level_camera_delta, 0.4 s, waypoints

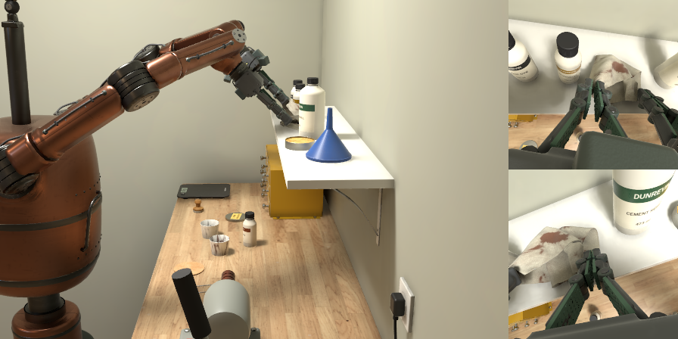R 92 352 1727, 71 71 -6, -9 0 -100, 1. L 87 311 1848, 69 71 -14, -19 0 -98, 7. Camera 811, 0 28 96, 100 1 0

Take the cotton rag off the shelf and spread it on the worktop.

R428402464500487502499 L415438496501476502501
